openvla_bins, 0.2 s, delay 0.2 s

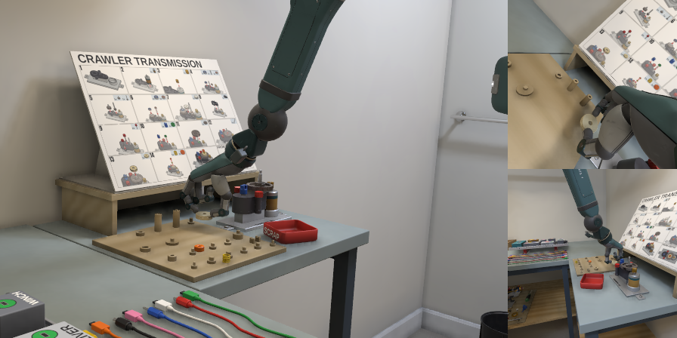R -100 96 1208, -10 98 15, -87 -16 46, 17, tips 17 24 107, 17 68 108, 6 44 65. Base. Camera 336, 5 -98 -17

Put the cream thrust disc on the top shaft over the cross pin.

135 100 129 128 131 128 4 128 128 128 128 128 128 128 129 128 128 128 128
